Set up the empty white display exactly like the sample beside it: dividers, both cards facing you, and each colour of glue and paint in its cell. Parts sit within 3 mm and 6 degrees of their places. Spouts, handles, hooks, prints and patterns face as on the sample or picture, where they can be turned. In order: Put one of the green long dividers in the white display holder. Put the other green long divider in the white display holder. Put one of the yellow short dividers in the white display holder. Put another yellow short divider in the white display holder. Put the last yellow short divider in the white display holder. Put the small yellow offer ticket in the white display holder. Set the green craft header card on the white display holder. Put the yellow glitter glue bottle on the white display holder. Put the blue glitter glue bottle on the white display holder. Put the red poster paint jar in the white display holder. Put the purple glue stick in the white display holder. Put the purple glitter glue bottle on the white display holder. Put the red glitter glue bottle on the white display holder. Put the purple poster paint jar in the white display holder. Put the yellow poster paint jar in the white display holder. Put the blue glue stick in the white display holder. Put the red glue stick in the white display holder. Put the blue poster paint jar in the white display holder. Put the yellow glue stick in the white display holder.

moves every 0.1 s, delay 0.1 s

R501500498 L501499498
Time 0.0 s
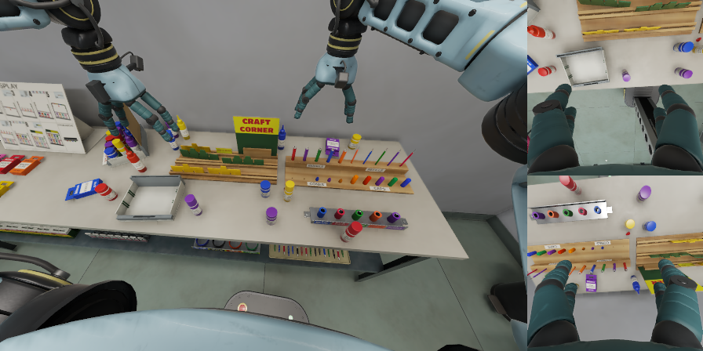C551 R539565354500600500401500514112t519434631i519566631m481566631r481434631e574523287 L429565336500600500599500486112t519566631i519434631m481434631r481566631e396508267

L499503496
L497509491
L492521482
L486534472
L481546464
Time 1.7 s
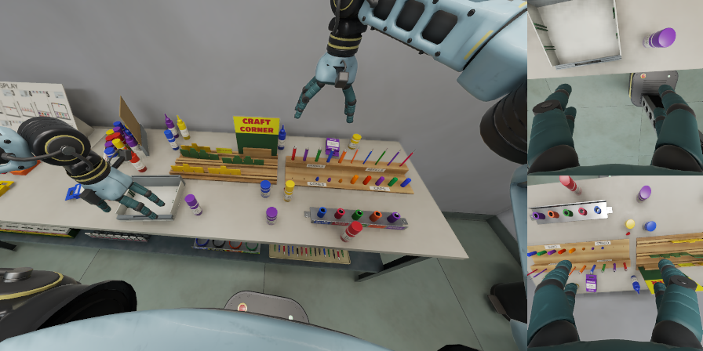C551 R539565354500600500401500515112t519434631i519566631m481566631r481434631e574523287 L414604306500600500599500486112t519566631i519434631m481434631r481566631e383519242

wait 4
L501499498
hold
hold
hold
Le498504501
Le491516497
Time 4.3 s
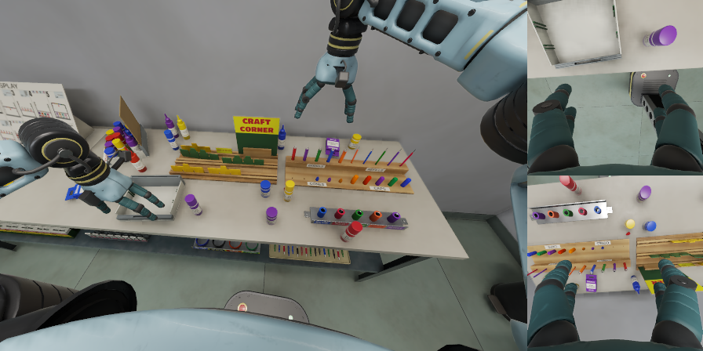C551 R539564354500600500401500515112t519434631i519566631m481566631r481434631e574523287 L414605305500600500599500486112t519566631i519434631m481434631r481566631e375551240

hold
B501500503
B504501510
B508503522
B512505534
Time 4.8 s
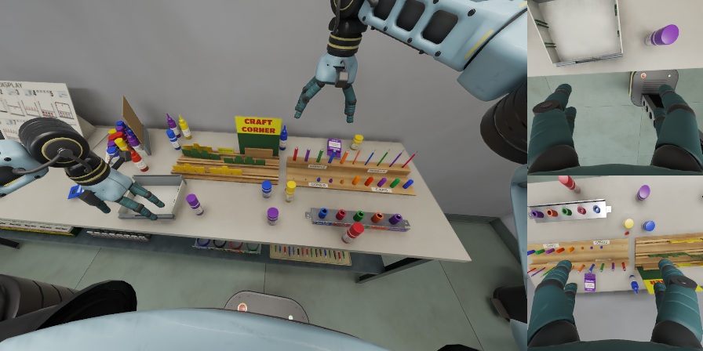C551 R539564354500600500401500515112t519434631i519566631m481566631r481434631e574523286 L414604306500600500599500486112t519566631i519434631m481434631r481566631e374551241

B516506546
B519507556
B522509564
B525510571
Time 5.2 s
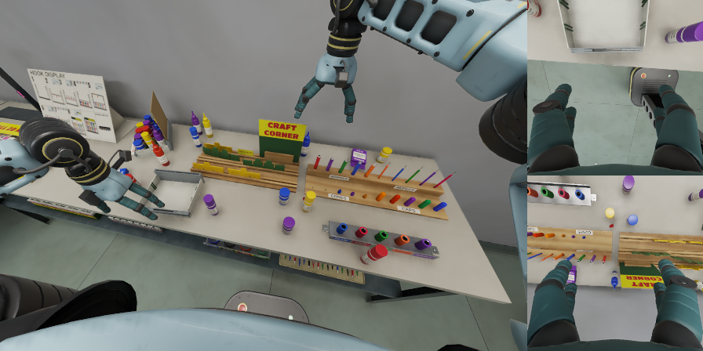C551 R539565354500600500401500515112t519434631i519566631m481566631r481434631e575523284 L414604306500600500599500486112t519566631i519434631m481434631r481566631e375551242

B527511577
B528512581
B528512583
B528512583
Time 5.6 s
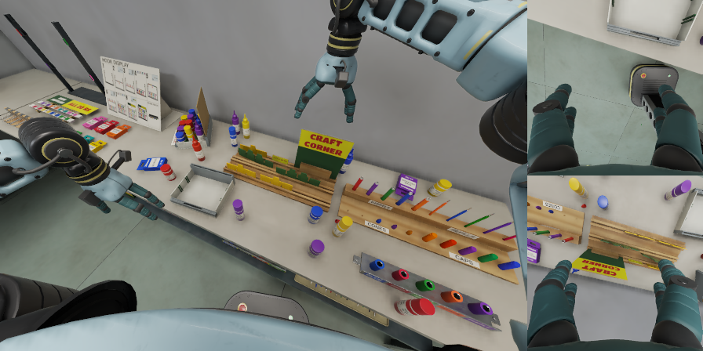C551 R539565354500600500401500515112t519434631i519566631m481566631r481434631e576523283 L414604305500600500599500486112t519566631i519434631m481434631r481566631e375551242

B528512582
B527512578
B525510572
B522509565
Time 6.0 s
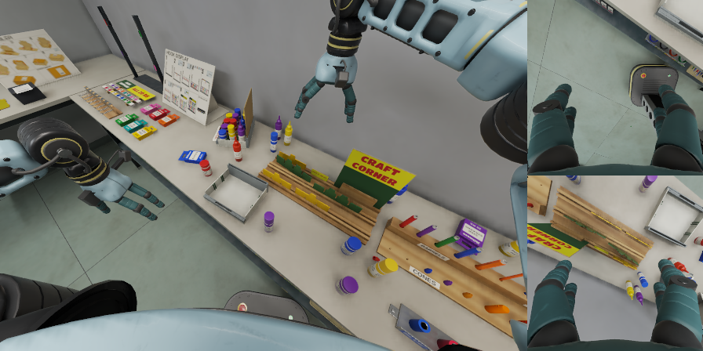C551 R539564354500600500401500515112t519434631i519566631m481566631r481434631e576523283 L414604305500600500599500486112t519566631i519434631m481434631r481566631e375551241

B519508557
B516506547
B513504536
B509503525
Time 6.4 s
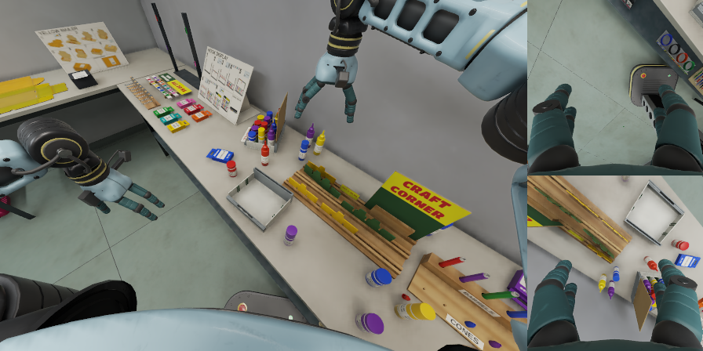C551 R539564354500600500401501515112t519434631i519566631m481566631r481434631e576522285 L414605305500600500599500486112t519566631i519434631m481434631r481566631e375551240

B504502513
hold
hold
hold
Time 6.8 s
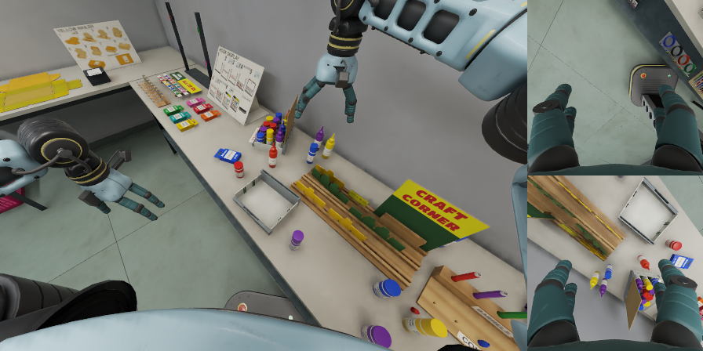C551 R539564354500600500401500515112t519434631i519566631m481566631r481434631e574522286 L414604305500600500599500486112t519566631i519434631m481434631r481566631e375551239

hold
hold
hold
hold
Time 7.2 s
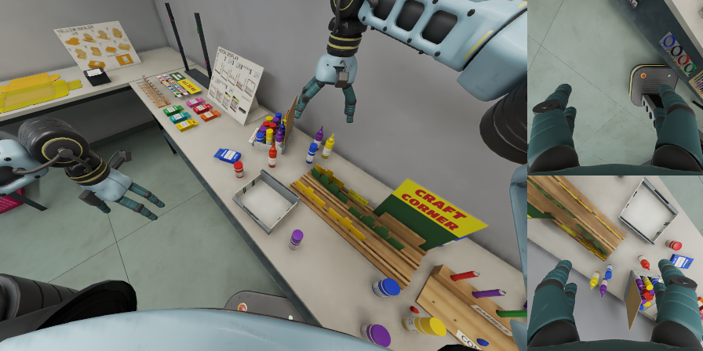C551 R539565354500600500401500515112t519434631i519566631m481566631r481434631e574523287 L414605305500600500599500486112t519566631i519434631m481434631r481566631e375551240

hold
R505504494500499500500t500508500i500492500m500492500r500508500
R510510490500498500500t500512500i500488500m500488500r500512500
R519521481500494500500t500511500i500489500m500489500r500511500
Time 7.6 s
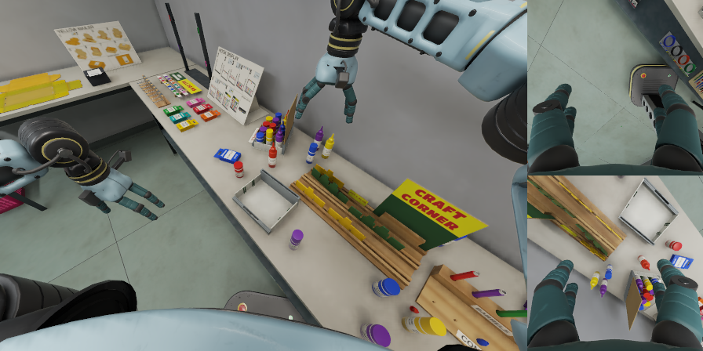C551 R540565354500600500401500514107t519439632i519562632m481562632r481438632e574523287 L414604305500600500599500486112t519566631i519434631m481434631r481566631e375551240

R528530473500489500500t500511499i500490499m500490499r500510499
R535538466500484501500t500511500i500489500m500489500r500511500
R540543462500482501500t500511500i500489500m500489500r500511500
R541545460499480501500t500512500i500488500m500488500r500512500
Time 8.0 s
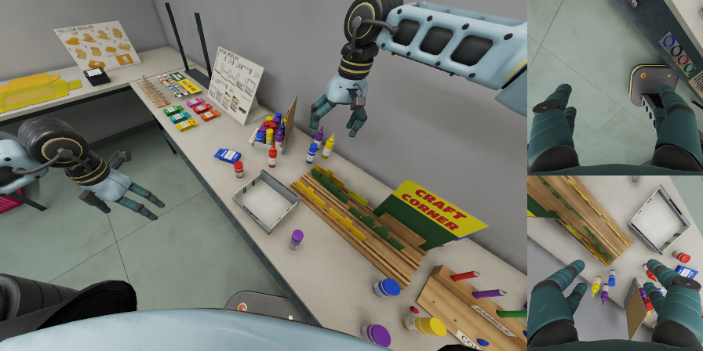C551 R548574346500600500400500503078t519454631i519548631m481548631r481452631e587524283 L414604305500600500599500486112t519566631i519434631m481434631r481566631e375551240

R541546459499480500500t500512500i500489500m500489500r500511500
R541546458499479500500t500512500i500489500m500489500r500511500
R541547458499480500500t500512500i500488500m500488500r500512500
R542547458499480500500t500512500i500488500m500488500r500512500
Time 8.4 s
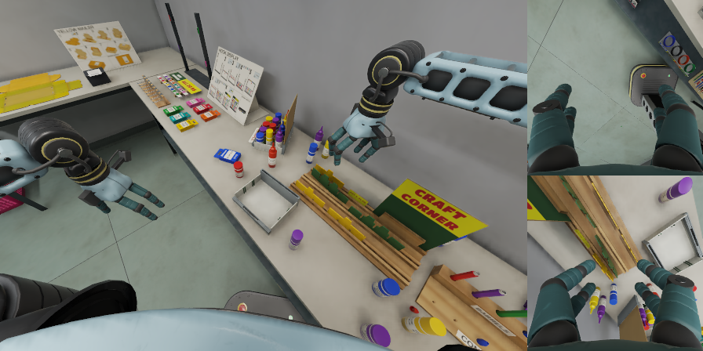C551 R560588335500600500402500482051t519468631i519535631m481535631r481465631e604529274 L414604305500600500599500486112t519566631i519434631m481434631r481566631e374551240

R542547459499480500500t500512500i500488500m500488500r500512500
R542546459500479500500t500506500i500487500m500487500r500513500
R541547459500479500500t500505500i500494500m500494500r500506500
R541547459500479500500i500494500m500494500r500506500
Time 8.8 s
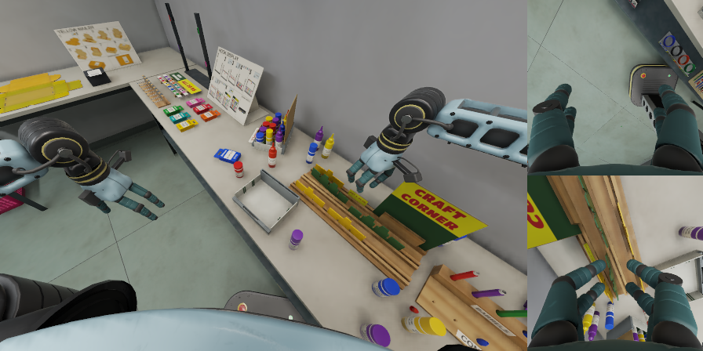C551 R572602323500600500408500462025t519480631i519521632m481521632r481479632e616536263 L414604306500600500599500486112t519566631i519434631m481434631r481566631e374551240

R540547459499480500500t500506499i500494498m500494498r500506498e523521457
R538546462499481500500t500501499i500498499m500498499r500502499
R534544466500483500500t500499500i500499500m500499500r500501500
R526538474500487500500t500498501
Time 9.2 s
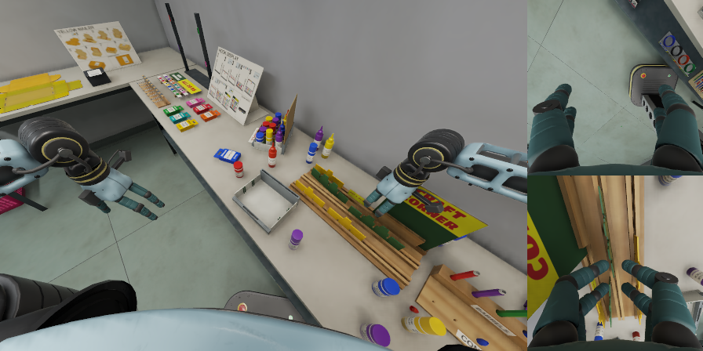C551 R584617311500600500418500443016t519484631i519517630m481517630r481483630e624543250 L414604306500600500599500486112t519566631i519434631m481434631r481566631e374551240

R517530482500491500500
R509520489
R504513494
hold
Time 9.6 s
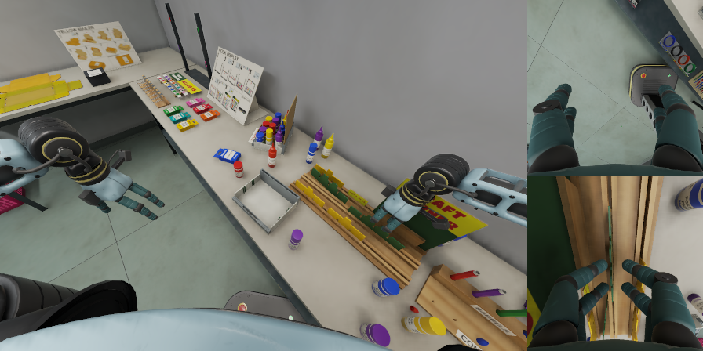C551 R590626306499600500424499435018t519483632i519517631m481517631r481483631e626548243 L414604306500600500599500486112t519566631i519434631m481434631r481566631e374551240

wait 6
R500499499
hold
hold
R501506501
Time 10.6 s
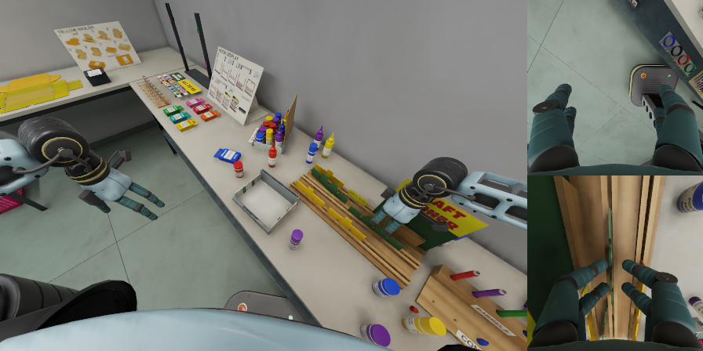C551 R590627306500600500424500435018t519483632i519517631m481517631r481483631e626548242 L414604306500600500599500486112t519566631i519434631m481434631r481566631e374551240

R502512502
R502516502500501499500
R501515501e499506506
R500510500
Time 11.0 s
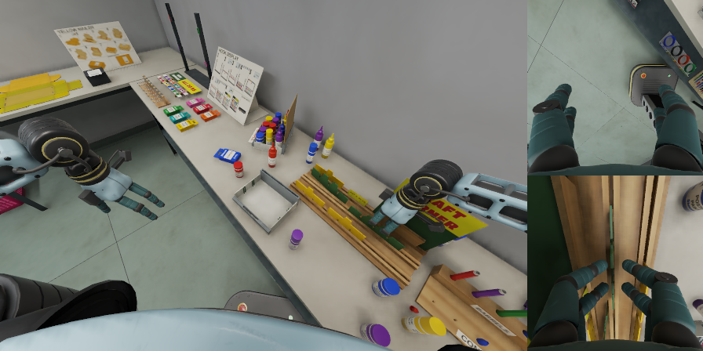C551 R591630306500600500424500435018t519483632i519517631m481517631r481483631e626549244 L414604306500600500599500486112t519566631i519434631m481434631r481566631e374551240

hold
hold
R500501499
hold
hold
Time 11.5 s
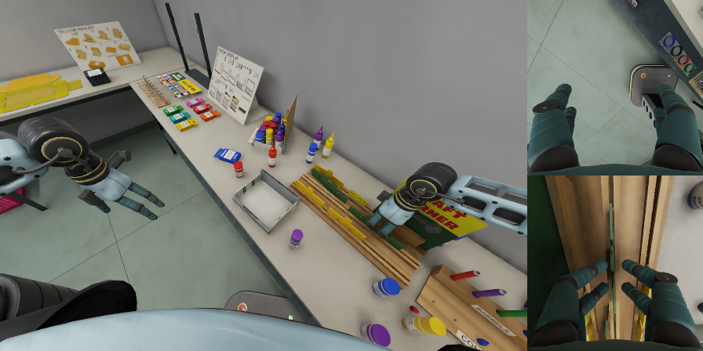C551 R591632307500600500423500436018t519483632i519517631m481517631r481483631e626550244 L414604306500600500599500486112t519566631i519434631m481434631r481566631e374551240

R502501500500499501500t500506500i500495500m500495500r500505500
R503502501
Rt500507500i500495500m500495500r500505500
Rt500507500i500495500m500495500r500505500
Rt500506499i500495500m500495500r500505500
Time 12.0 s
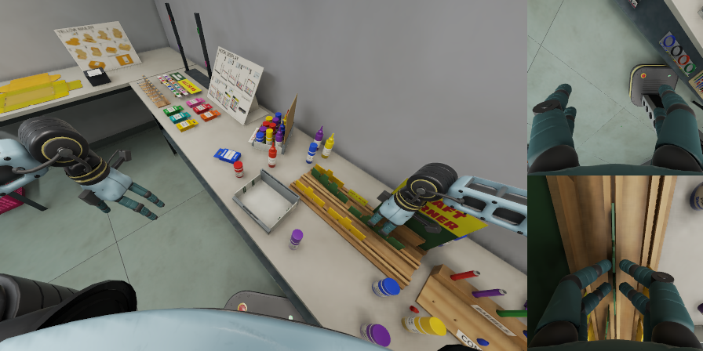C551 R591633307500600500424500435008t519488632i519513631m481513631r481487631e626550245 L414604306500600500599500486112t519566631i519434631m481434631r481566631e374551240

R500500500t500505499i500495500m500495500r500505500
Rt500501500i500497500m500495500r500505500
Rt500504498i500496498m500496498r500504498
Rt500509496i500489495m500489495r500510495
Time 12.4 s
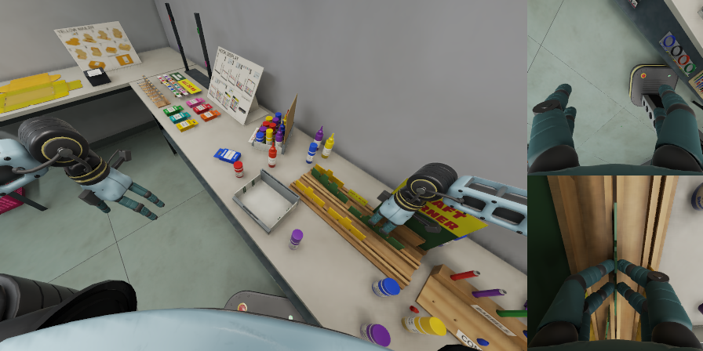C551 R591633307500600500424499435000t519493632i519509632m481509632r481492632e626550245 L414604306500600500599500486112t519566631i519434631m481434631r481566631e374551240

Rt500513493i500482490m500483490r500517490
R500498499t500513493i500481490m500481490r500517490
R500496499
R500493499r500516491
R500490499t500512494
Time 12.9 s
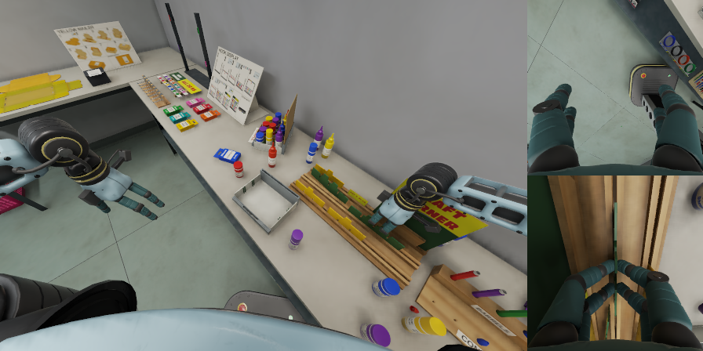C551 R591633307500600500424499435000t519494631i519508631m481508631r481494630e626550245 L414604306500600500599500486112t519566631i519434631m481434631r481566631e374551240

R500487499
R500485499
R500488499
hold
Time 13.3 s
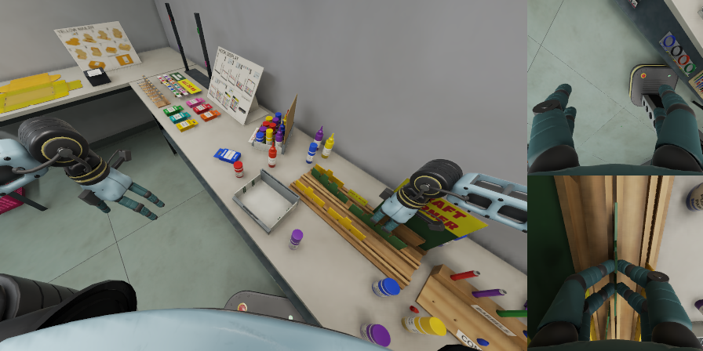C551 R591629307500600500424500435000t519494631i519508631m481507631r481494630e626549244 L414604306500600500599500486112t519566631i519434631m481434631r481566631e374551240

hold
hold
hold
R500492500
R497483500
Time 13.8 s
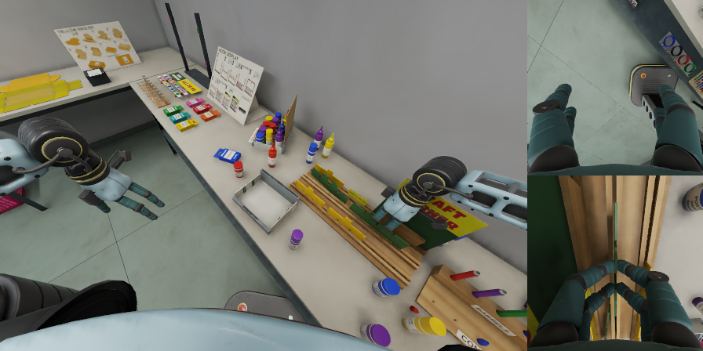C551 R591628307500600500424500435000t519494631i519508631m481507631r481494630e626549243 L414604306500600500599500486112t519566631i519434631m481434631r481566631e374551240

R487469503500499500500
R473460506
R456461510500498500500
R443468513
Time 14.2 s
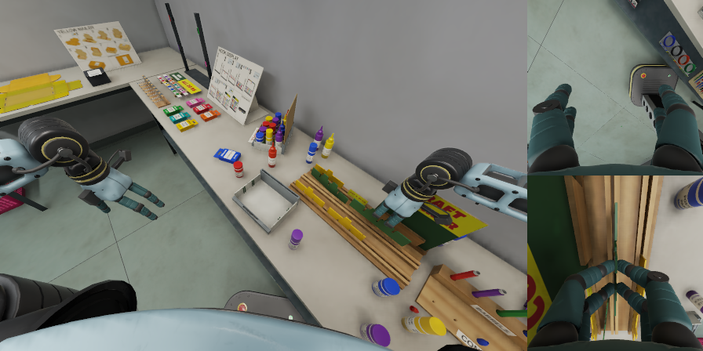C551 R588621308500600500424500435000t519494631i519508631m481507631r481494630e626548244 L414604306500600500599500486112t519566631i519434631m481434631r481566631e374551240

R434479515500498500500e478482550
R429488516500498500500e472483555
R427494517e466485557
R426498517500498500500
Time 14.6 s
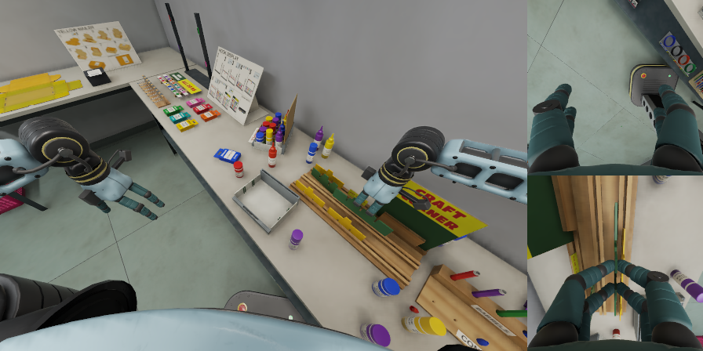C551 R571613312500600500425500433000t519494631i519508631m481507631r481494630e621543257 L414604306500600500599500486112t519566631i519434631m481434631r481566631e374551240

R425500517
R425501517501498501500
R425502516501498501500
R425501517501498501500
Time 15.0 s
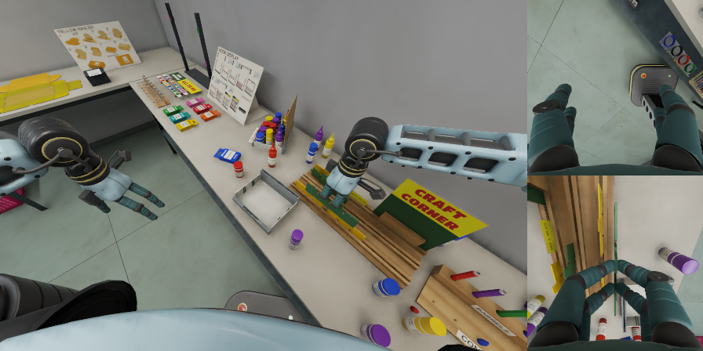C551 R549612318501600499427500432000t519494631i519508631m481507631r481494630e608540274 L414604306500600500599500486112t519566631i519434631m481434631r481566631e374551240

R425502517501498501500
R425502517501498501500e436503536
R426504517501498501500e434506531
R427506517501498501500i500481490m500482490r500515492e433507525
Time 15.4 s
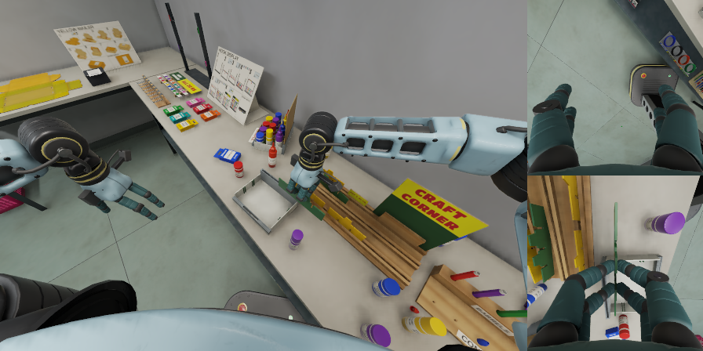C551 R526613323501600500428501431000t519494631i519508631m481507631r481494630e591540287 L414604305500600500599500486112t519566631i519434631m481434631r481566631e374551240

R431513515501498501500
R438520514
R455523510
R472523506501499501500
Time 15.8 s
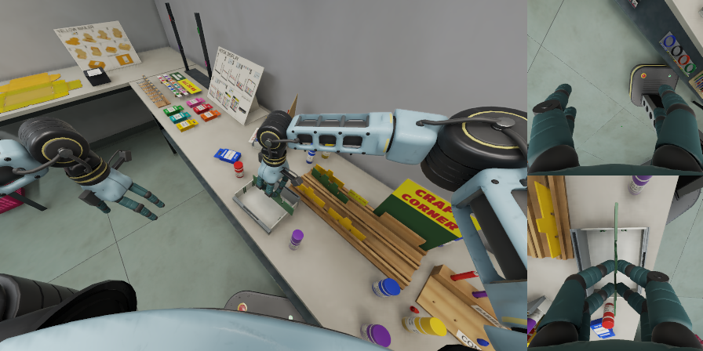C551 R505616328501600499429501429000t519494631i519508631m481507631r481493630e571543294 L414604305500600500599500486112t519566631i519434631m481434631r481566631e375551240

R487518503
R496513501
hold
hold
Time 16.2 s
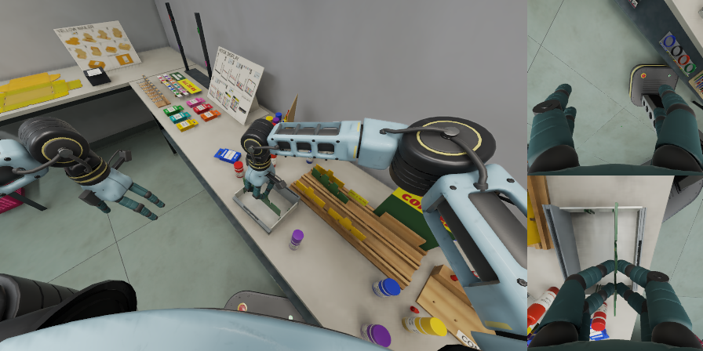C551 R498622330501600500430500429000t519494631i519508631m481507631r481493630e563548295 L414604305500600500599500486112t519566631i519434631m481434631r481566631e375551240

hold
hold
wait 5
R502500499500500502500
R504501498500498505500
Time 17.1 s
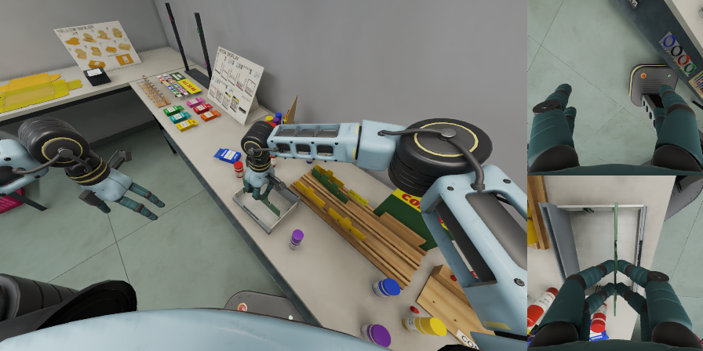C551 R498623330500600500430500429000t519494631i519508631m481507631r481493630e563548295 L414604305500600500599500486112t519566631i519434631m481434631r481566631e375551240

R505503497501498506500
R505504497502498506500
R504505496
R504505497501500503500
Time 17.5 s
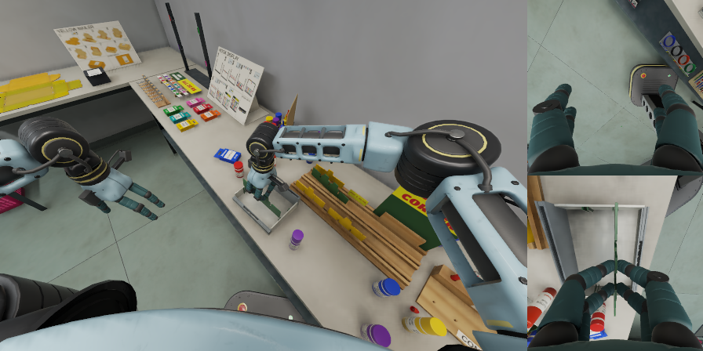C551 R498624329496600501431498427000t519494631i519508631m481507631r481493630e567549295 L414604305500600500599500486112t519566631i519434631m481434631r481566631e375551240

R502505497500500501500
R501505498499500499500
R500506499498500498500
R499506500497500497500
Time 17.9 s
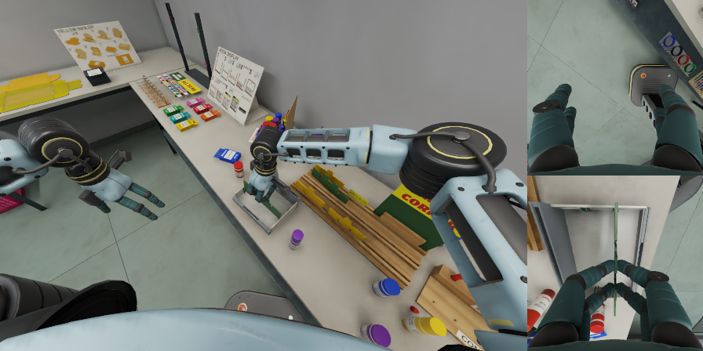C551 R499626329494600501432497427000t519494631i519508631m481507631r481493630e568549294 L414604305500600500599500486112t519566631i519434631m481434631r481566631e375551240

R499507501497500497500
R499507501
R500507501499500498500
R501507500
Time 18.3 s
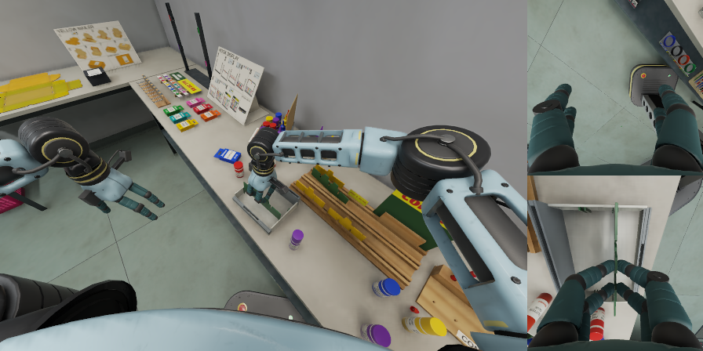C551 R499628329497600498431496427000t519494631i519508631m481507631r481493630e565551295 L414604305500600500599500486112t519566631i519434631m481434631r481566631e375551240

R501508499
R501508499500500500500
R501508499
R501507499
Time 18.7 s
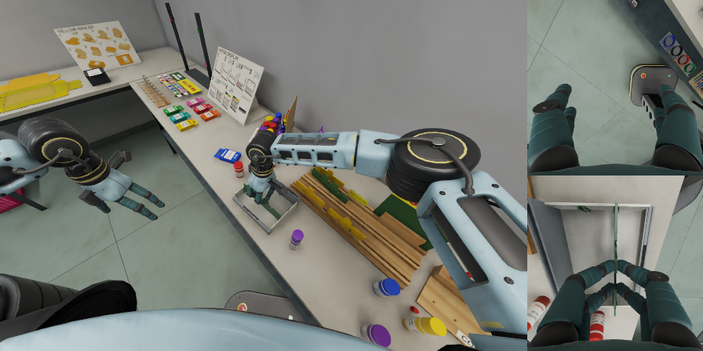C551 R499630330498600498431497427000t519494631i519508631m481507631r481493630e564552295 L414604305500600500599500486112t519566631i519434631m481434631r481566631e375551240

R501507499
R500507499
R500508499
R501508499
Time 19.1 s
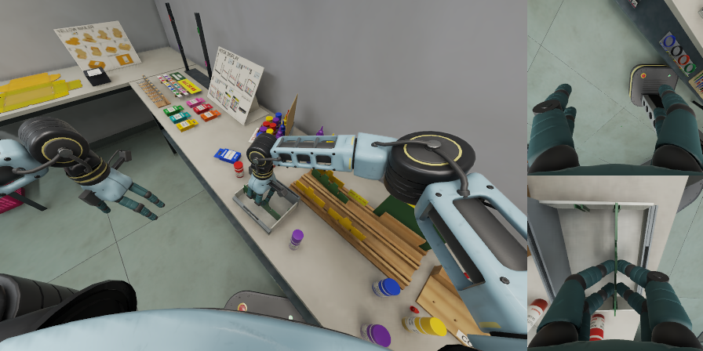C551 R499633330498600498431497427000t519494631i519508631m481507631r481493630e564554295 L414604305500600500599500486112t519566631i519434631m481434631r481566631e375551240

hold
R501503499
hold
hold
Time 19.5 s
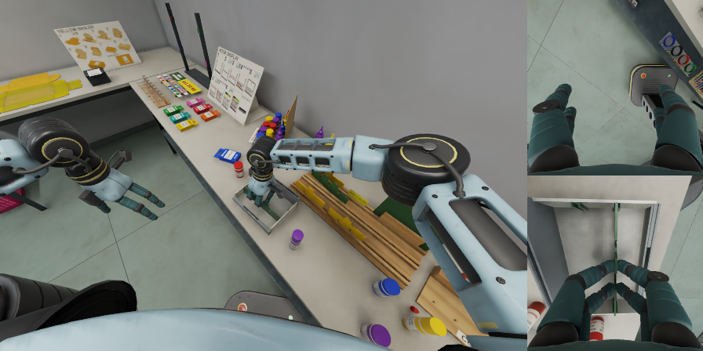C551 R498634330497600498432497427000t519494630i519508631m481507630r481493630e563555295 L414604305500600500599500486112t519566631i519434631m481434631r481566631e375551240

R501501499t500509496i500484492m500485493r500512495
R501500499t500503498i500494497m500494497r500505498
Rt500499500i500501500m500501500r500499500
R501498499t500497500i500503500m500503500r500497500
R501492499t500496500i500505500m500505500r500495500
R504485500t500490500i500509500m500509500r500491500
R516477503500502500500i500507500m500507500r500493500
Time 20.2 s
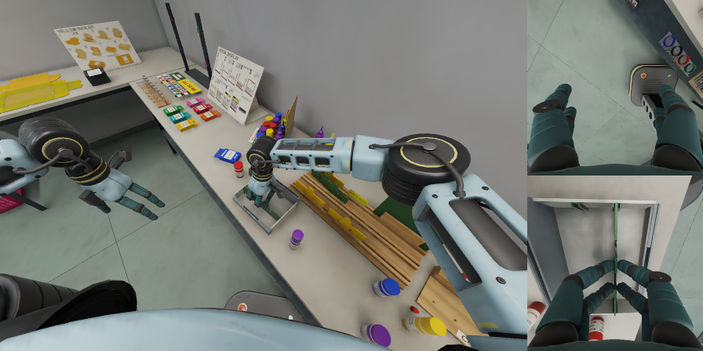C551 R498634330498600498431497427004t519491631i519511631m481510631r481490631e563555295 L414604305500600500599500486112t519566631i519434631m481434631r481566631e375551240

R531472507500503500500t500495500i500504500
R549476513500505500500
R562483516500506499500
R569490519500507499500
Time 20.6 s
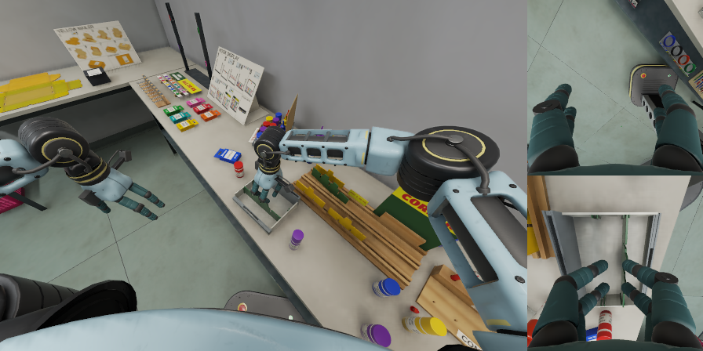C551 R505627332497600498430497429018t519483631i519517631m481517631r481484631e570550294 L414604305500600500599500486112t519566631i519434631m481434631r481566631e375551240

R572494520500508499500
R573496520501508499500
R574497520501508498500
R574497520501508498500
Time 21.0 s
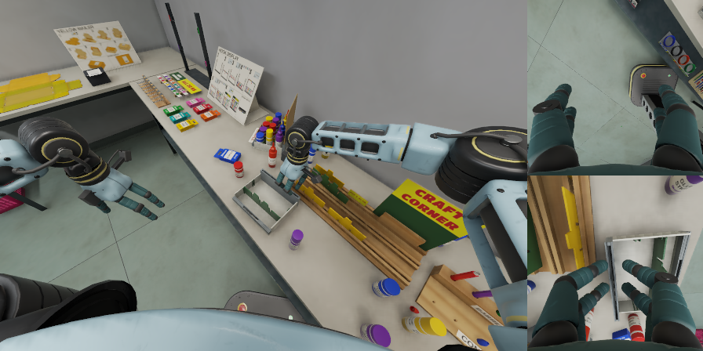C551 R526624338498600498424497435018t519483631i519517631m481517631r481483631e583549291 L414604305500600500599500486112t519566631i519434631m481434631r481566631e375551240

R574498520501508498500
R572499519501508499500
R567502518501508499500
R554506514
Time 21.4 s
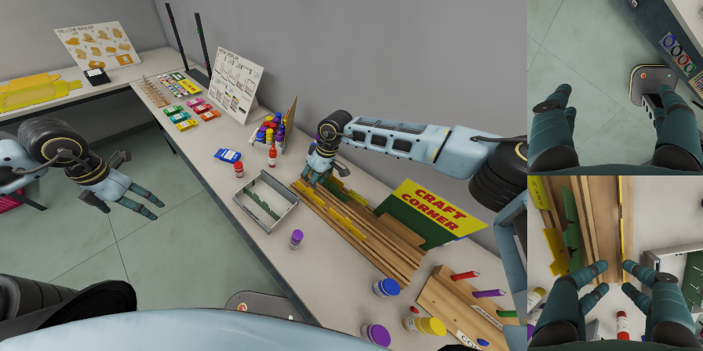C551 R548624344499600499419499441018t519483631i519517631m481517631r481483631e594549286 L414604305500600500599500486112t519566631i519434631m481434631r481566631e374551240

R538509510500504499500
R522510505
R511508502
R505505500
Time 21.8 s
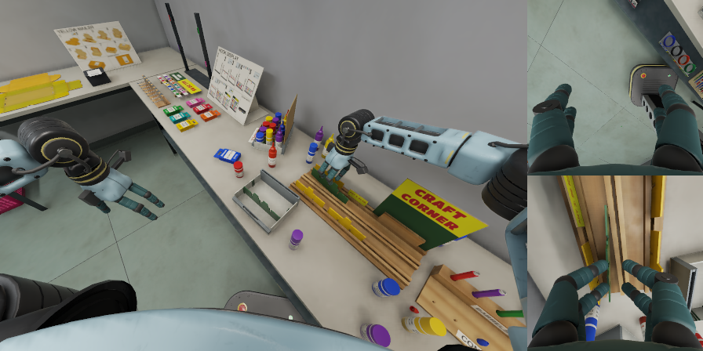C551 R561626349499600500416499445018t519483631i519517631m481517631r481483631e597550284 L414604305500600500599500486112t519566631i519434631m481434631r481566631e374551240

hold
hold
hold
R501506500
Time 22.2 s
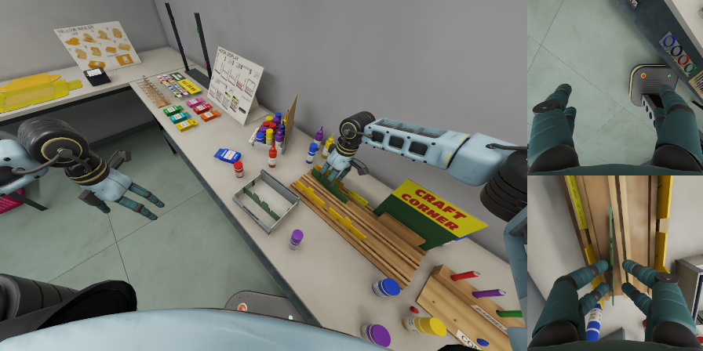C551 R563627349500600499416500446018t519483631i519517631m481517631r481483631e597551284 L414604305500600500599500486112t519566631i519434631m481434631r481566631e374551240

R502512501501500500500
R502515501
R502514500
hold
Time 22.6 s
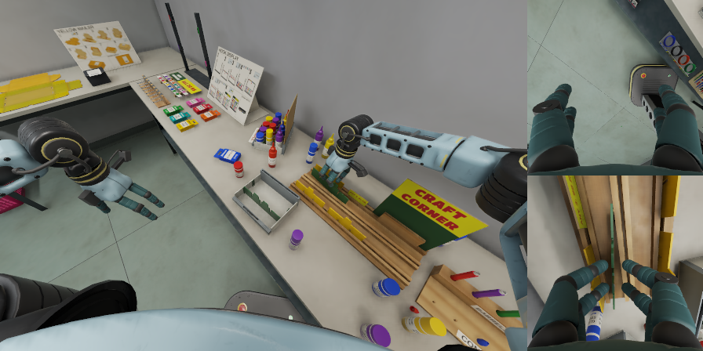C551 R563631349500600500416500446018t519483631i519517631m481517631r481483631e597552284 L414604305500600500599500486112t519566631i519434631m481434631r481566631e374551240

R501505499
hold
hold
hold
